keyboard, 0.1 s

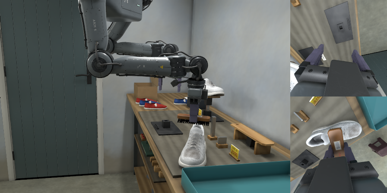R 199 279 935, 0 100 0, -30 0 -95, 35. L 140 235 1339, 0 100 0, -95 0 30, 94. Base. Camera 463, 0 21 98, 100 -2 0

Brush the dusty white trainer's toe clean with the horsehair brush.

R> f6 s7 i1 x9 L> d2 f1 s6
